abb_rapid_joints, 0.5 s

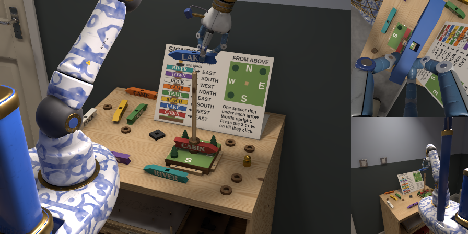R joints 19 36 -27 62 26 99 -42, 497 -229 1139, -6 29 -95, 100 1 -6, 15, tips 0 -25 146, 7 9 142, -6 9 142. Torso joints 559. Base. Camera -708 -616 1666, 80 32 -51, 37 -93 -2
MoveAbsJ [18.8,36.0,-27.3,62.3,25.7,99.1,-42.3], vmax, fine, tool0;
g_MoveTo 15.2;
Set_thumb [0.0,-25.0,146.4];
Set_index [7.3,8.6,142.1];
Set_middle [-6.1,8.6,142.4];
Set_torso [558.6];
Set_base [0.0,0.0,0.0];

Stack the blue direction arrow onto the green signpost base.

MoveAbsJ [17.9,35.8,-29.3,69.9,26.9,93.5,-46.1], vmax, fine, tool0;
g_MoveTo 0.5;
Set_thumb [0.0,7.0,128.1];
Set_index [8.2,-11.5,136.1];
Set_middle [-6.6,-12.5,135.7];
Set_base [-0.1,0.1,0.0];
